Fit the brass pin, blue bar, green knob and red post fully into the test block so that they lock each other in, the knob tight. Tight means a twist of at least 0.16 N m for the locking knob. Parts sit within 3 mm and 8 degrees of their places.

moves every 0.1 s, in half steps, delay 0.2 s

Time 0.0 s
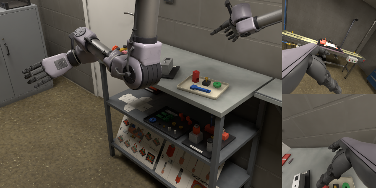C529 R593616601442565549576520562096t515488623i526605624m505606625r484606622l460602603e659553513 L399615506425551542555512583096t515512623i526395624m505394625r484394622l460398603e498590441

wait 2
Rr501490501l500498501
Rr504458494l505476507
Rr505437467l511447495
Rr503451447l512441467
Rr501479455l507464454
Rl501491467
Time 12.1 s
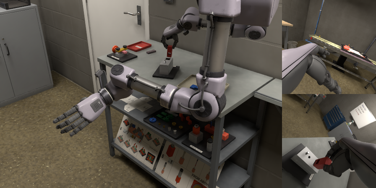C529 R532646643506596529406496533020t514528624i522562626m505562625r488543556l472540551e622607581 L430640464415551514523513597096t515512623i526395624m505394625r484394622l460398603e546615436

R498512501501502497500
hold
hold
hold
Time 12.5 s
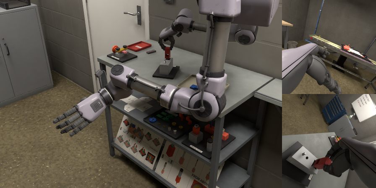C529 R531649644510595529407499536020t514528624i522562626m505562625r488543556l472540551e617609579 L431640464415551514523512597096t515512623i526395624m505394625r484394622l460398603e546615436

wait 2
R502502499498502501500
R502506499
R502508499
R499510498t508541480l500501499
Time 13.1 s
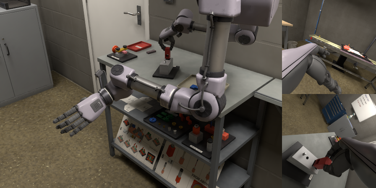C529 R532650644510595528407499536020t514528624i522562626m505562625r488543556l472540551e617609578 L431640464415551514523512597096t515512623i526395624m505394625r484394622l460398603e546615436

R500512500
R500512500
R500512500
R500512500
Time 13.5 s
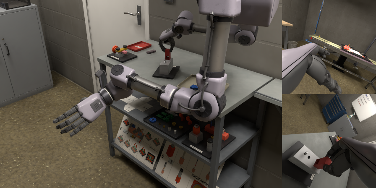C529 R532652644510595528407499536019t515528624i522562626m505562625r488543556l472540551e616610577 L431640464415551514523512597096t515512623i526395624m505394625r484394622l460398603e546615436

R500512500
R500510500
R500512500
R500514500
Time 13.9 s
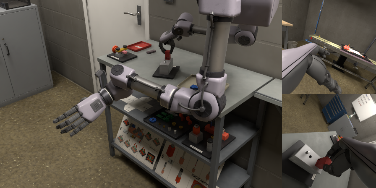C529 R532654644510595528407499536019t515528624i522562626m505562625r488543556l472540550e616610577 L431640464415551514523512597096t515512623i526395624m505394625r484394622l460398603e546615436

R500514500
R499512498
R499512498
R500512500
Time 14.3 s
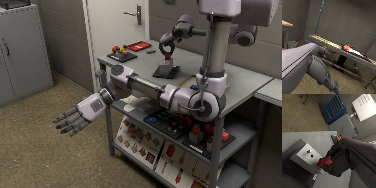C529 R532657644510595529407499536019t515528624i522562626m505563625r488543556l472540550e615610576 L431640464415551514523512597096t515512623i526395624m505394625r484394622l460398603e546615436

R500512500
R500512500
R499512498
R499512498
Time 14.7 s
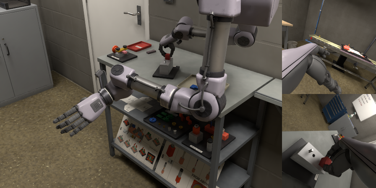C529 R532659644510595528407499536019t515528624i522562626m505562625r488543556l472540550e615611575 L431640464415551514523512597096t515512623i526395624m505394625r484394622l460398603e546615436

R499512498
R499512498
R499510498
hold
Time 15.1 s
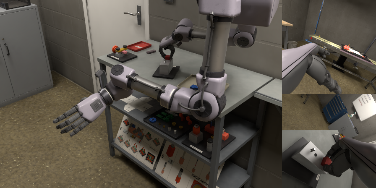C529 R532662644510595529407499536019t515528624i522562626m505562625r488543556l472540550e614611574 L431640464415551514523512597096t515512623i526395624m505394625r484394622l460398603e546615436

R499500498
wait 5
R500500500t505530489i499483494m500487494
R500498500t501509498i500495499m500496499
R500496500t500499500i500501500m500501500
R500492500
R500476500i500501500
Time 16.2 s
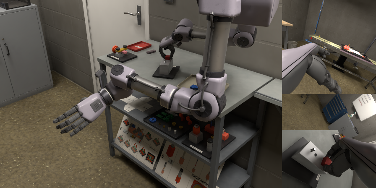C529 R531661644510595528407499536022t514526625i522563626m505564625r488543556l472540550e614611575 L431640464415551514523512597096t515512623i526395624m505394625r484394622l460398603e546615436

R502462495497498499500t500500499m500501500
R516458469492480496500t500498500i500503500m500503500
R534468436487458492500t500495500i501507499m500507500r500498504l500499503
R549498408485440493500t500493500i501510499m500509500r500499505l501497505
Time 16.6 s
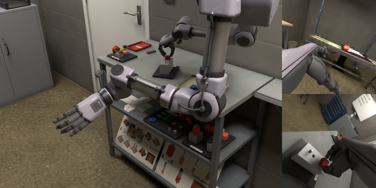C529 R532656643510596528406500535024t515525624i522564626m505565625r488543556l472540550e618610577 L430640464415551514523512597096t515512623i526395624m505394625r484394622l460398603e546615436

R555528395487432498500t500492500i501511500m500511500r500499505l501498506
R558544390491428505500t500493500i501508500m500509500r500499505l500499505
R560548391496428512500m500505500r500499505l500500504
R560548389498426511500i500502500m500501500r500499504
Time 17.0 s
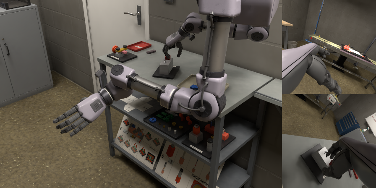C529 R543658621500597522401504487046t514516624i523577626m505578625r489541562l473538557e637603578 L431640464415551514523512596096t515512623i526395624m505394625r484394622l460398603e546615436

R560548389495426504500t501500500
R552546396486430490500
R545542407477436478500
R534534424474448475500
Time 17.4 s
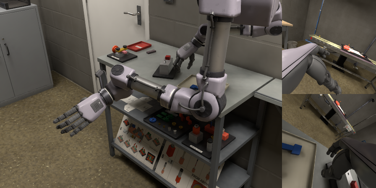C529 R553667601488598518417500445049t515515624i523579626m505579625r489540566l473538559e647598574 L431641464415551514523512596096t515512623i526395624m505394625r484394622l460398603e546615436

R523522447478464480500
R514512474487480488500
R505504492494492494500
hold
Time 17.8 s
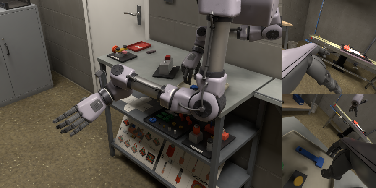C529 R560673587499600501439500420049t515515624i523579626m505579625r489540566l473538559e641603571 L430640464415551514523512597096t515512623i526395624m505394625r484394622l460398603e546615436

hold
R500518500t500502500i500498500m500498500
R501534502t500505500i500495500m500495500
R501536502i500495500m500495500
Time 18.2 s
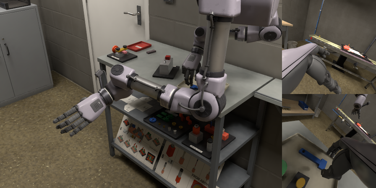C529 R560673586500600500441500419049t515515624i523579626m505579625r489540566l473538559e640604571 L431640464415551514523512597096t515512623i526395624m505394625r484394622l460398603e546615436

R500524500t500504500i499495500m500495500
Rt500504500i499494500m500495500
R500504500i499494500m500495500
Rt500504500i499494500m500495500
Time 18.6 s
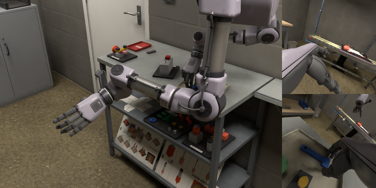C529 R560680586500600499441500419038t515520624i523573626m505572625r489540566l473538559e637606569 L431640464415551514523512597096t515512623i526395624m505394625r484394622l460398603e546615436

Ri499494500m500495500
Rt499500500i500498500m500499500
R500500500t501516496i499492497m500494497r500500499l500500499
Rt503532490i499485495m500487494r500500497l500500497
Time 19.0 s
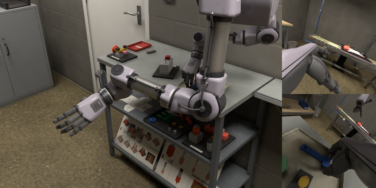C529 R560680586500600499441500419031t515521625i522567626m505568626r489540566l473538559e637606569 L431640464415551514523512597096t515512623i526395624m505394625r484394622l460398603e546615436

Rt505542483i498479493m500482492
R500500500501500502500t505540483i498480492m500482492r500500497l500500498
Rt505540483i498478492m500480492r500500497l500500498
Rl500500498
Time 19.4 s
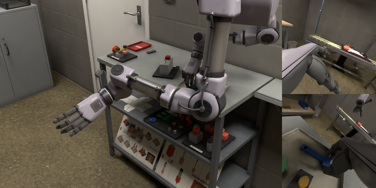C529 R560680586500600500441500419028t515524624i522567625m505567625r489540563l473538557e637606569 L431640464415551514523512597096t515512623i526395624m505394625r484394622l460398603e546615436

Rr500500497l500500498
R500496500
R500486500m500480491r500501497l500501498
R498472507502502499500
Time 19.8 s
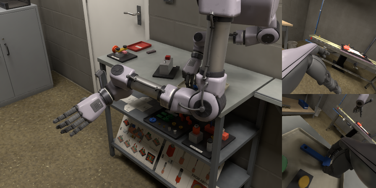C529 R560679586500600500441500419028t515524624i522567625m505567625r489540559l473538554e638605569 L431640464415551514523512597096t515512623i526395624m505394625r484394622l460398603e546615436

R495458534508514505500
R490446565518526515500r500501499l500501498
R487448594523538523500
R483458611525546527500
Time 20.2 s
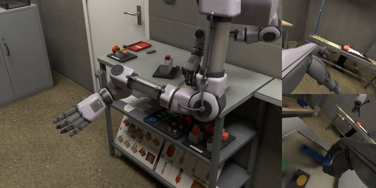C529 R559673591497600504436501424028t515524624i522567625m505567625r488541557l473539552e644600576 L430640463415551514523512596096t515512623i526395624m505394625r484394622l460398603e546615436

R480462622523552528500r500501499l500501500
R478462623515550524500
R477462625509550520500
R475462626504550518500
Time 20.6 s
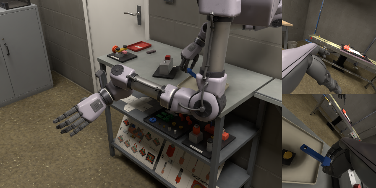C529 R555664614485596523414498448028t515524624i522567625m505567625r488542556l472540551e651588589 L431640464415551514523512596096t515512623i526395624m505394625r484394622l460398603e546615436

R476462628499550515500
R477462630496550512500
R477462630488550507500
R475462630475550503500
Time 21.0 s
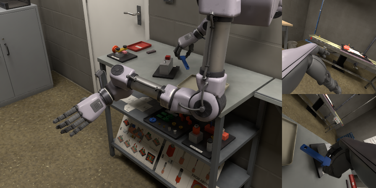C529 R550656640483594528403488481028t515524624i522567625m505567625r488543556l472540551e647583598 L431640464415551514523512596096t515512623i526395624m505394625r484394622l460398603e546615436

R474466635464550494500
R475476630457548488500
R477512595462538488500
R480554556473528491500
